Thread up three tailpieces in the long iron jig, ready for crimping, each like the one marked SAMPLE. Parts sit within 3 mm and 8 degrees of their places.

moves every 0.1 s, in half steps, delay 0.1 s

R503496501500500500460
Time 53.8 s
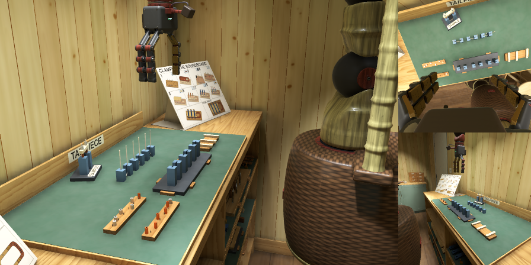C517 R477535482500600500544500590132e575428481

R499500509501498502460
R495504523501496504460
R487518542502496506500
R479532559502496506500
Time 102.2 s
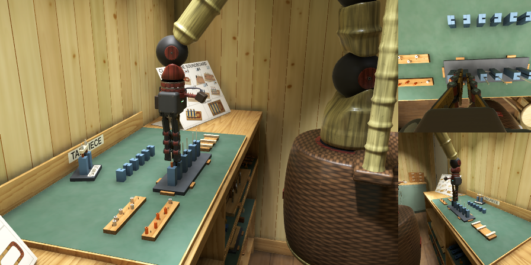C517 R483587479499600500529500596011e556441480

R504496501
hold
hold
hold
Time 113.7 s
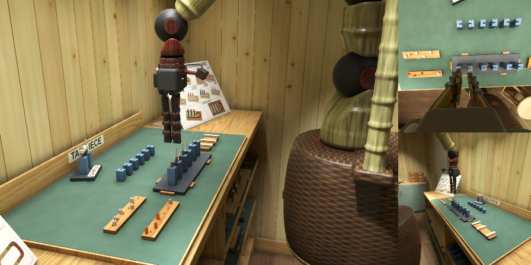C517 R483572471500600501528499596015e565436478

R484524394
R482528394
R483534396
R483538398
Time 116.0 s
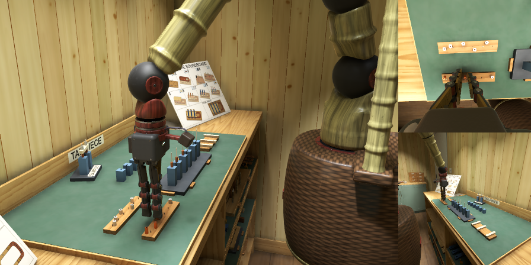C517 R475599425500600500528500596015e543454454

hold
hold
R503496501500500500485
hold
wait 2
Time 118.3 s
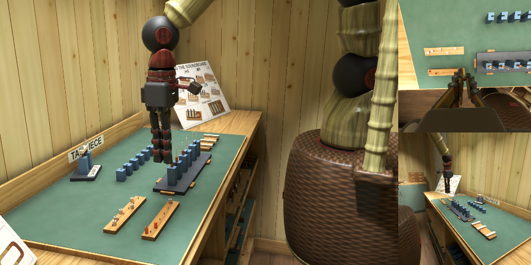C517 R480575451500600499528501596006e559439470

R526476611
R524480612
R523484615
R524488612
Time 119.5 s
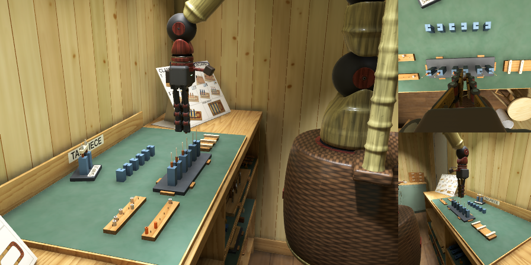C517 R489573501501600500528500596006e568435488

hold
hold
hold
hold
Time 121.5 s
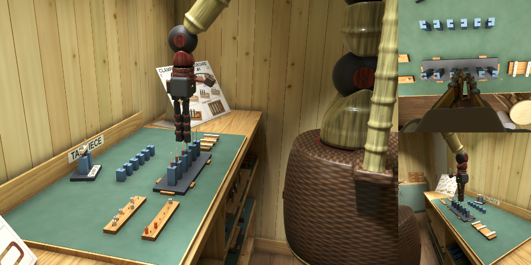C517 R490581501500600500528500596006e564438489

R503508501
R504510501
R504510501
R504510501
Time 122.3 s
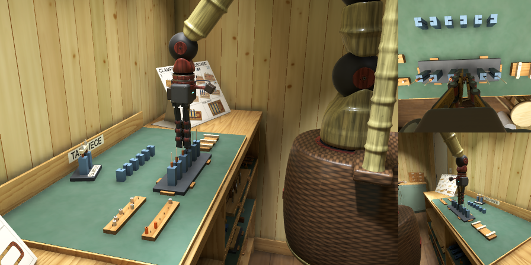C517 R490585501500600500528500596006e561440489

R502502499500500500510
R502500499500500500509
R503498501
hold
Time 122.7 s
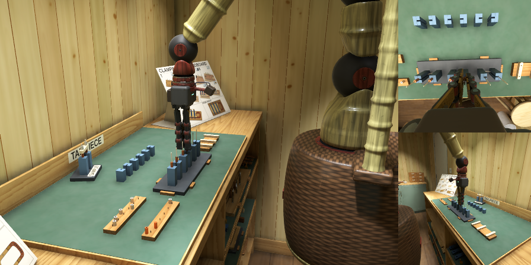C517 R490587501500600500528500596006e560440489

hold
hold
hold
hold
R503480501
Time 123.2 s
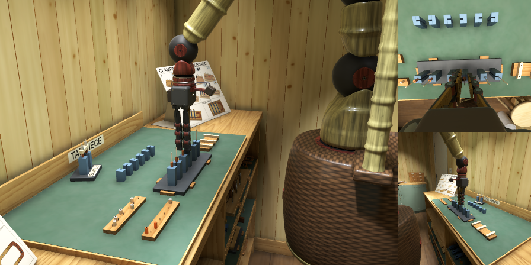C517 R490587502500600500528500596015e560440489

R503462501
R501438497
R503430489
R493436460
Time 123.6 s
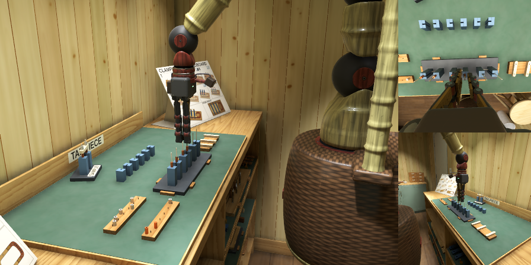C517 R490579501500600500528500596015e564438489

R488452430
R481474403
R478490394
R479504391
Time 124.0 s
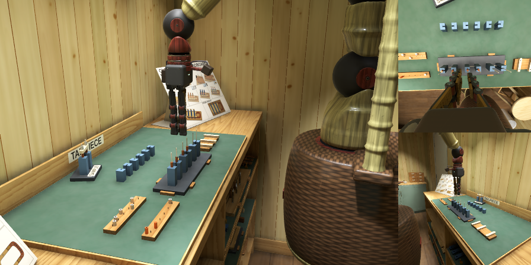C517 R487571486500600501528499596015e569435484

R479510391
R479512391
R479516391
R480518393
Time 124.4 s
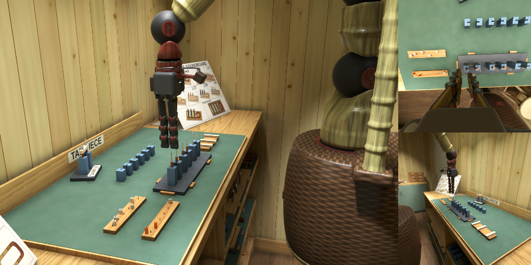C517 R482573467500600501528499596015e563437476

R480522393
R480522393
R480524393
R478526394
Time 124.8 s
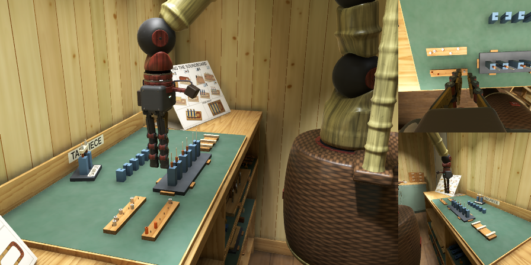C517 R477578442500600501528499596015e556441466

R478530396
R479536397
R481542405
R486550425
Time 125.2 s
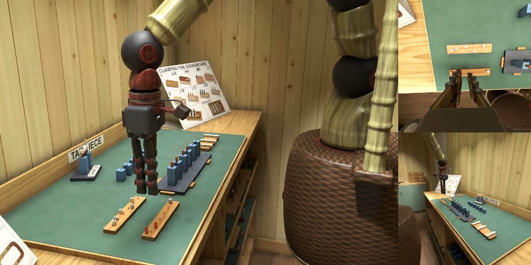C517 R472585421500600501528499596015e549448455

R491552446
R497546472
R499532492
R503516501
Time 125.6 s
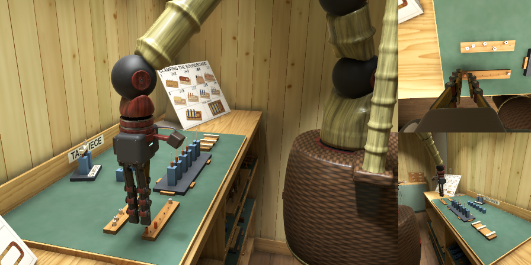C517 R470594411500600501528499596015e542456447

hold
hold
hold
hold
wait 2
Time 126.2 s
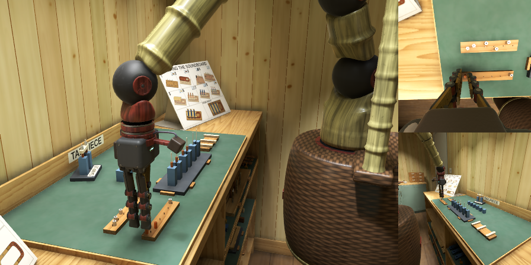C517 R470596411500600500528500596015e541457447

R503504501
R503514501
R503518503
R503516501
R503508501
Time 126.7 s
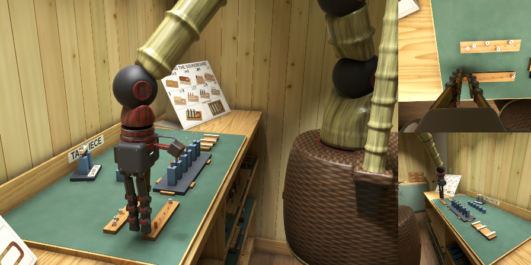C517 R470599411500600500528500596015e540459447

hold
hold
R503496501498500501485
hold
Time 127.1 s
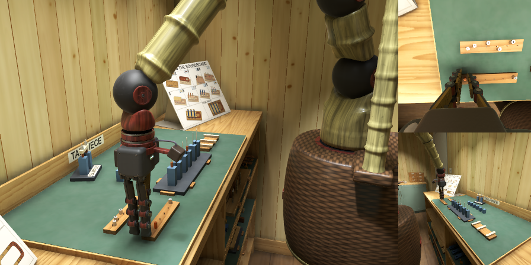C517 R470600411500600500528500596015e540459446

hold
hold
hold
hold
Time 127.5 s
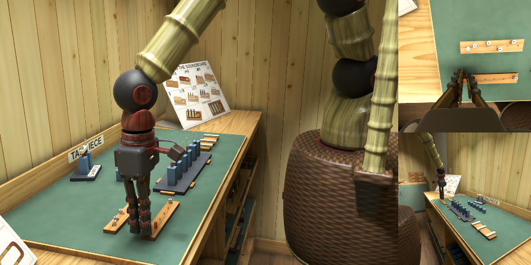C517 R470601411500600499528501596007e540459447

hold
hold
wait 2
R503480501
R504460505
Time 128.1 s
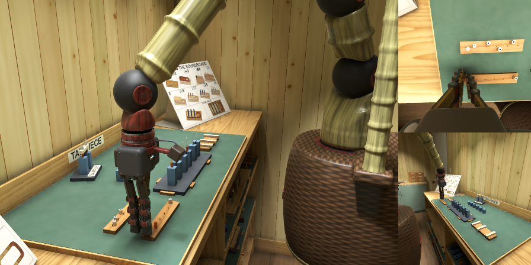C517 R470601411500600499528501596006e540459447

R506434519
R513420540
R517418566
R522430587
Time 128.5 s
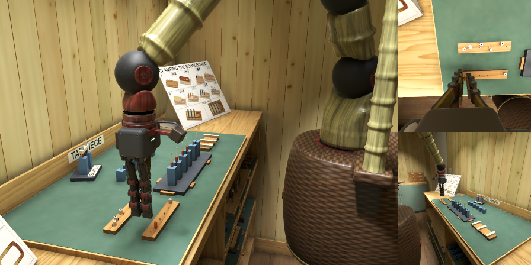C517 R471590415500600499528501596007e545453451

R525446603
R527458607
R527466609
R528470611
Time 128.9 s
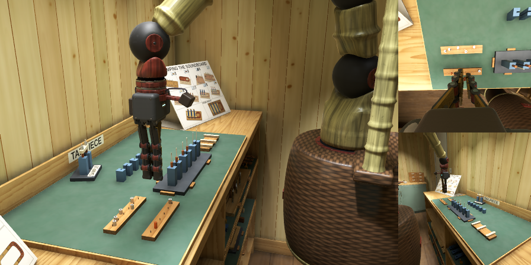C517 R475578434499600498528502596006e554443462

R527474613
R529478615
R529480615
R529482615
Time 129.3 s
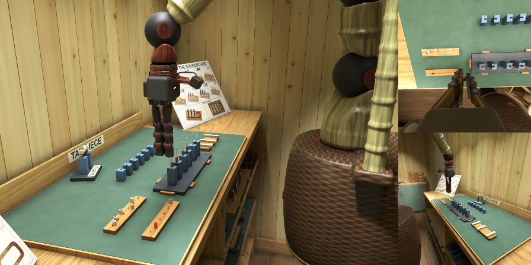C517 R480573456499600498528502596006e562438473

R529484615
R529486615
R530488617
R528490617
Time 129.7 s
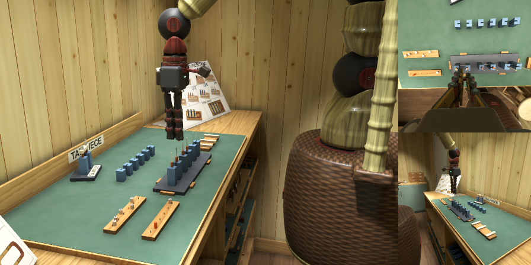C517 R485571476500600498528502596006e568435481

R527494615
R527498613
R525504601
R521508584
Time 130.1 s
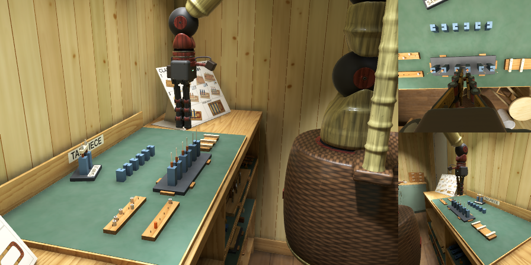C517 R491569502500600498528502596006e571434488

R514514554
R507518529
R506514511
hold
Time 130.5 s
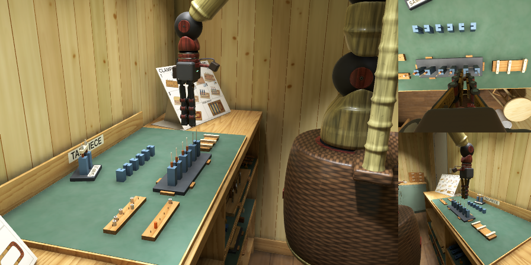C517 R493572514500600499528501596006e570435492

hold
R503496501
hold
hold
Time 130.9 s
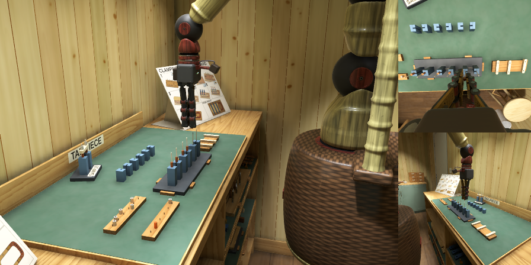C517 R494573514500600499528501596006e570435492

hold
hold
hold
R505498503
R508502504
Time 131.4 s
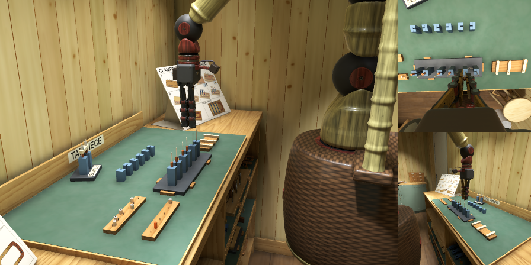C517 R494573515500600499528501596006e570435492

R508506504
R507508502
R505510503502500499500
R504510501
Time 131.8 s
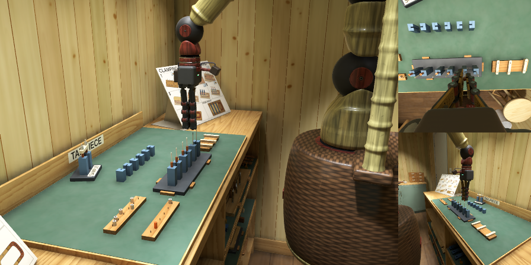C517 R494575515500600499528501596006e570435493

R503510501
R503508501
R503508501
R504508499
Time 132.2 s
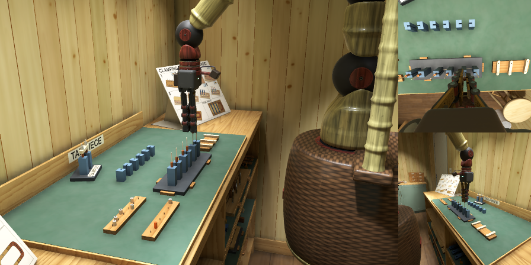C517 R494577515500600500528500596006e568436493

R504510499
R503510501
R503510501
R503508501
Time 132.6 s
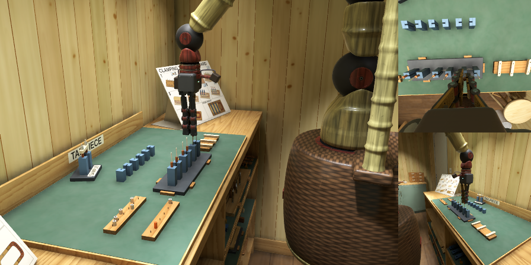C517 R494580515500600500528500596006e567437493

R502508499
R502508499
R503510501
R503510501
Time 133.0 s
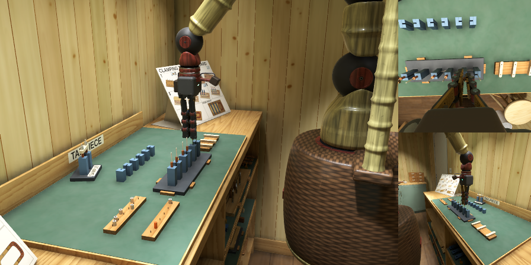C517 R494582515500600500528500596006e565438494

R503510501
R503508501
R503508501
R502508499
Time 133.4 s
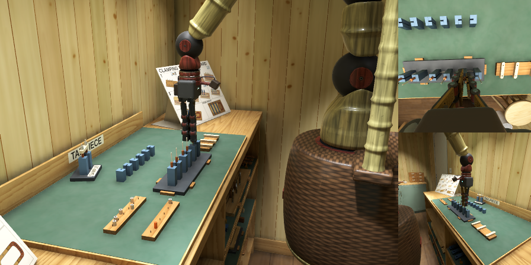C517 R494585515500600500528500596006e564439494

R502508499
hold
R503500501501500502510
R503498501501500502509
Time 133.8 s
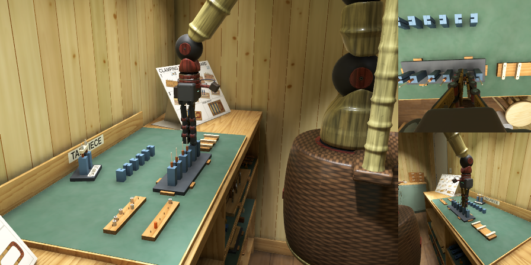C517 R494587515500600500528500596006e562440494

hold
hold
hold
R503496501
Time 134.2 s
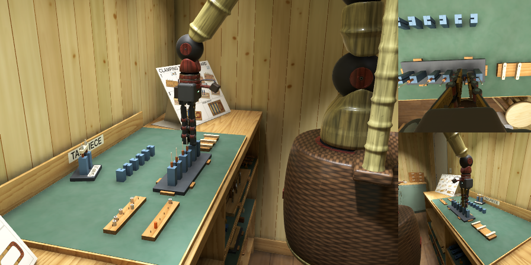C517 R494587515500600500528500596013e563440494

hold
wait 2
R503480501
R504460499
R503436495
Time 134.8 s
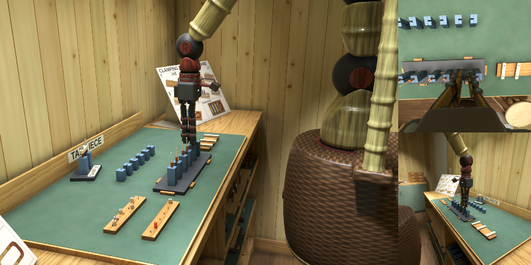C517 R494585515500600501528500596015e563440494

R501426483
R493434452
R485454416
R481478390
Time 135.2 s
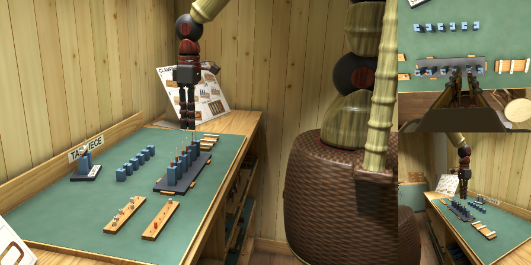C517 R493572508499600501528500596015e571435490

R477490384497500499500
R477500384
R478504383
R480508382
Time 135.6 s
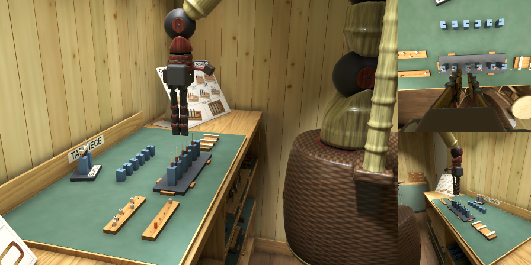C517 R488571485500600501528499596015e570434483

R478510383
R478514383
R478516383
R478520383
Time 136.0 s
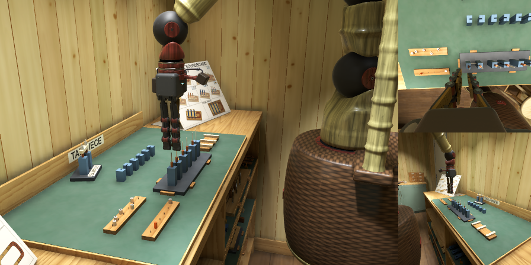C517 R484573464500600501528499596015e564437475

R479522385
R479526385
R480530387
R478540389
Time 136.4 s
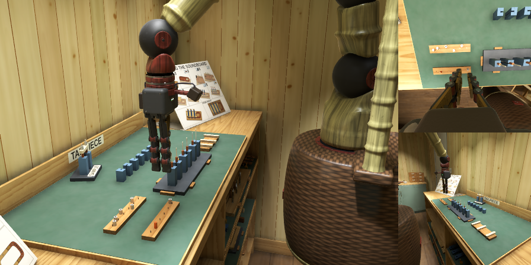C517 R479579438500600501528499596015e557442465

R481548397
R486558420
R491562446
R496554474
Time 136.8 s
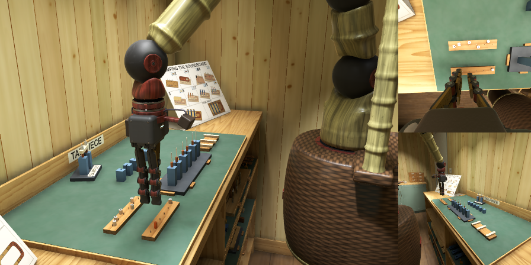C517 R475589419501600501528499596015e548450454

R499540490
R502518499
hold
hold
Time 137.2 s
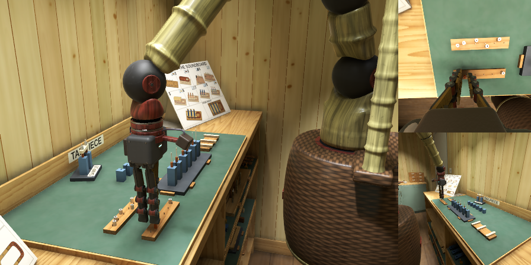C517 R474596416500600500528500596015e544455450

R503498501
hold
hold
hold
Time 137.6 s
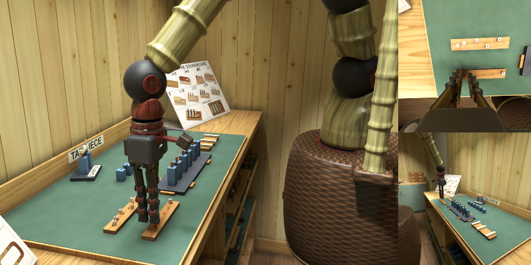C517 R474597416500600500528500596015e544455450

hold
R504496501
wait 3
R503504501
R504512501
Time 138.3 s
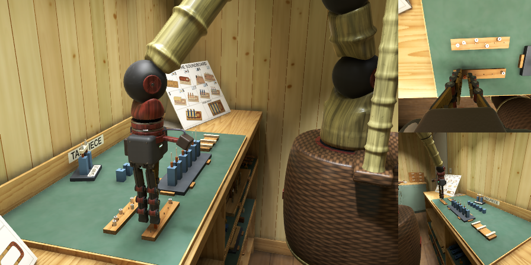C517 R474597416500600500528500596015e544455450

R504516501
R504512499
R503506501
hold
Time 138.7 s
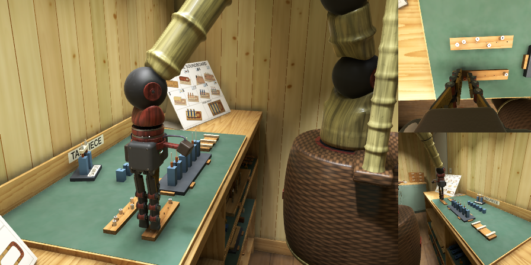C517 R474600416500600500528500596015e543456449

hold
R504496501500500500485
hold
hold
hold
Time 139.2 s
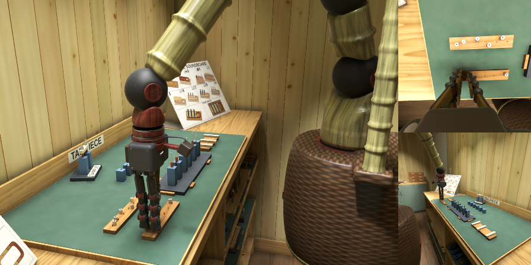C517 R475600416500600500528500596015e542457449

R503498501
hold
hold
hold
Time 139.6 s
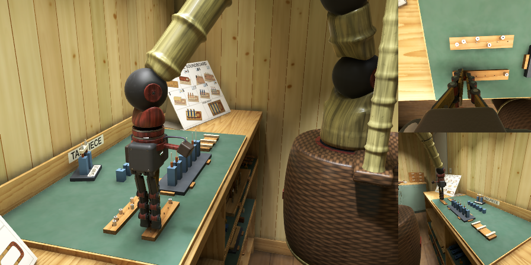C517 R475600416500600500528500596007e542457449

hold
hold
R503480501
R504458505
R507430521
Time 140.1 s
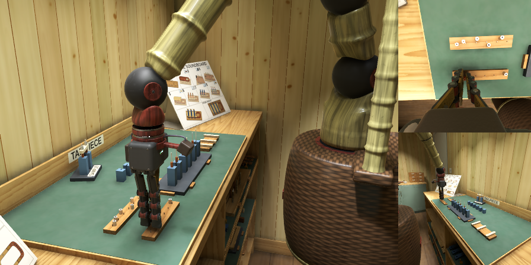C517 R474599416500600500528500596006e543456449

R512416544
R517416572
R520430594
R525446608
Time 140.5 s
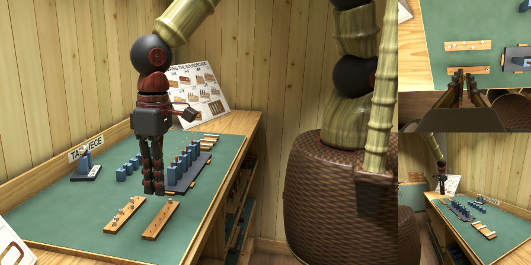C517 R476585424499600499528501596006e551447457

R526456611
R527464613
R525468616
R526472618
